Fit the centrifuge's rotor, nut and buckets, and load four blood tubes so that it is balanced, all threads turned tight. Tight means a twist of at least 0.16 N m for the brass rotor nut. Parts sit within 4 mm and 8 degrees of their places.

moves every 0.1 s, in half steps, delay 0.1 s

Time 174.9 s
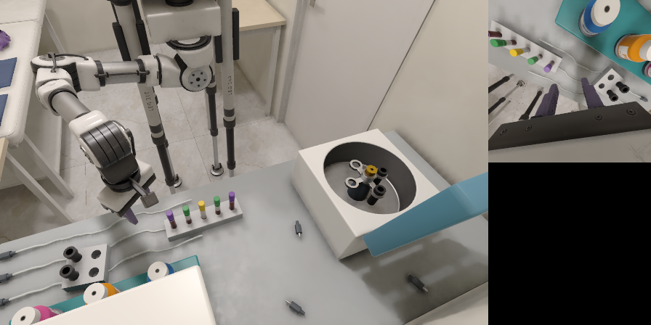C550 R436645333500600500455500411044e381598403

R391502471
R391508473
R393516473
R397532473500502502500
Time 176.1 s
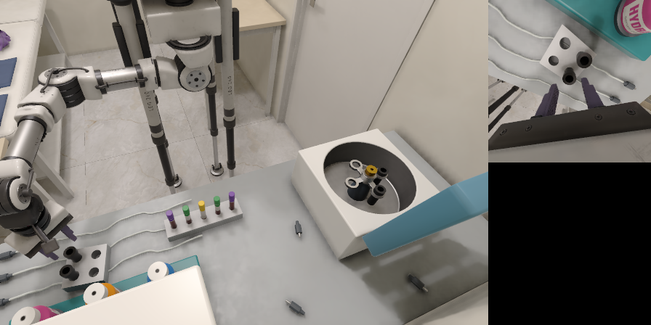C550 R389667320500600500454500411044e376612409

hold
R500518500
R500538500
R500544500
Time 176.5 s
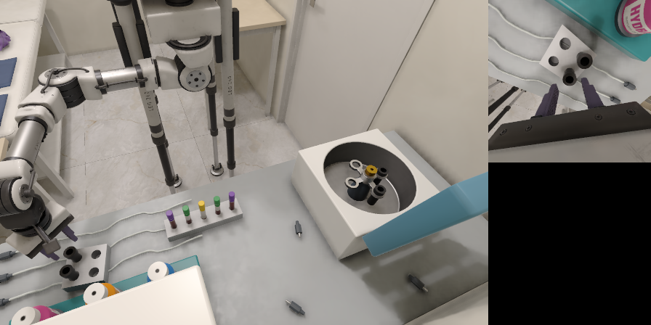C550 R389670320500600500454500411044e375614409

R500536500
R500520500
hold
hold
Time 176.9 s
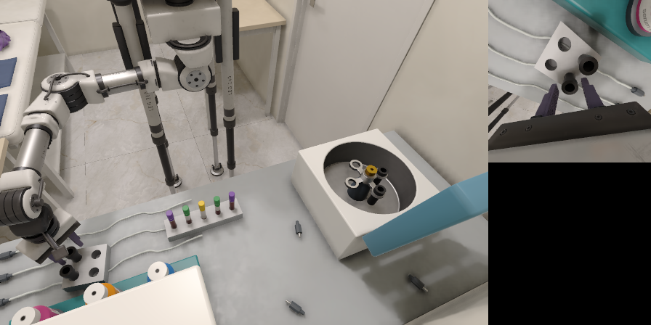C550 R389676320500600500454500411044e375617409

R500500500500500498474
hold
hold
hold
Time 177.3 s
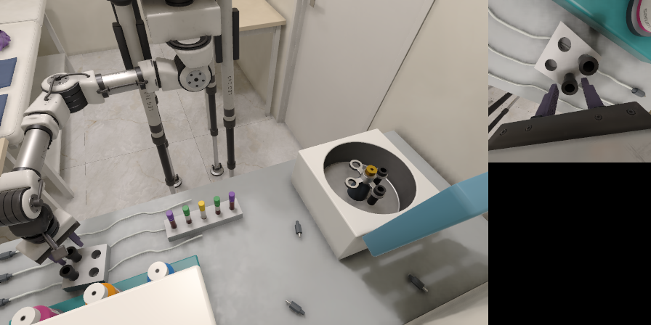C550 R389676320500600500454500411044e375617410

hold
hold
hold
hold
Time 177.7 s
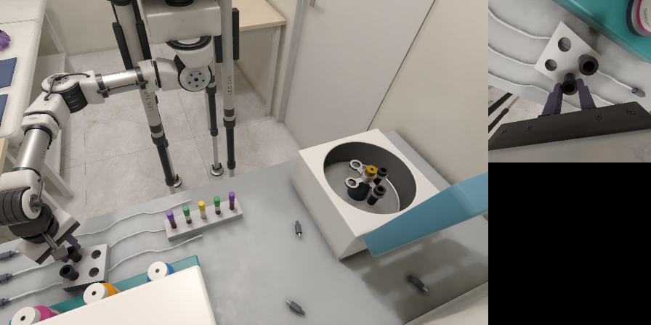C550 R389676320500600500454500411028e375617410

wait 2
R500476500
R500448500
R504416500
R510398502
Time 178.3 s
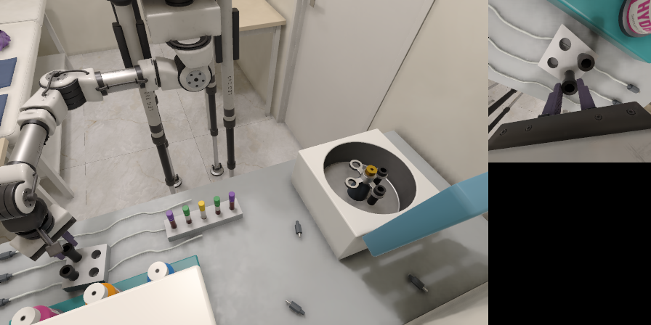C550 R389669320500600500454500411028e375614410

R524392505
R538396511
R556406515
R572418518500498500500
